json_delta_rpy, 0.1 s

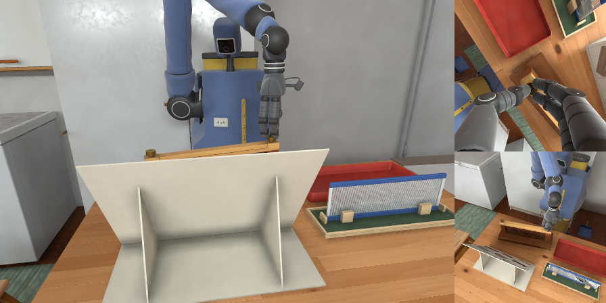R 566 124 1048, 0 0 -100, 92 -39 0, 2, tips 0 -11 174, 15 13 176, -15 15 177. Base. Camera 1411 -6 1283, -94 -1 -33, -1 100 -2

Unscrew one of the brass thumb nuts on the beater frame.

{"arm": {"position": {"x": 0.3, "y": 0.0, "z": 0.0}, "grip": 0.00}}
